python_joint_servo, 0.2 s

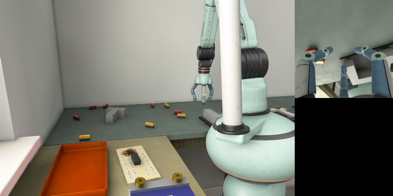R joints 36 15 136 10 23 127, 251 -198 84, 0 -1 -100, -99 -13 0, 64, tips 0 -40 147, 35 20 147, -34 20 147. Torso joints 280. Base. Camera -327 775 381, 70 -67 -25, -70 -72 0
arm.servo_j([0.629, 0.267, 2.376, 0.182, 0.396, 2.214])
arm.gripper.move(0.064)
arm.move_thumb(0.000, -0.040, 0.147)
arm.move_index(0.035, 0.020, 0.147)
arm.move_middle(-0.034, 0.020, 0.147)
torso.move(0.280)
base.move(0.000, 0.000, 0.000)

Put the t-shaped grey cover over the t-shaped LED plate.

arm.servo_j([0.476, 0.273, 2.341, 0.154, 0.410, 2.280])
arm.gripper.move(0.063)
arm.move_middle(-0.034, 0.020, 0.146)
